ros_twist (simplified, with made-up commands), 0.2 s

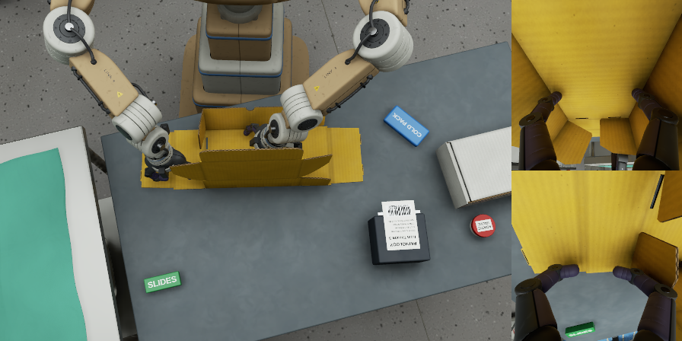R 507 -131 18, 15 15 -98, -6 99 14, 46, tips 0 -32 130, 0 30 130. L 442 39 18, 2 -38 -93, 100 6 0, 109, tips 0 63 146, 0 -63 146. Base. Camera 790 71 1280, -24 -1 -97, -4 100 0

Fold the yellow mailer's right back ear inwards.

right_twist: {linear: {x: 0.013, y: 0.162, z: -0.008}, angular: {x: -0.07, y: 0.00, z: 0.01}}
right_gripper: {position: 0.047}
right_thumb: {thumb_x: 0.000, thumb_y: 0.000, thumb_z: 0.000}
right_index: {index_x: 0.000, index_y: 0.000, index_z: 0.000}
left_twist: {linear: {x: 0.000, y: 0.005, z: 0.000}, angular: {x: 0.00, y: 0.00, z: 0.00}}
left_gripper: {position: 0.094}
left_thumb: {thumb_x: 0.000, thumb_y: -0.005, thumb_z: 0.000}
left_index: {index_x: 0.000, index_y: 0.000, index_z: 0.000}
cmd_vel: {linear: {x: 0.000, y: 0.000}, angular: {z: 0.00}}
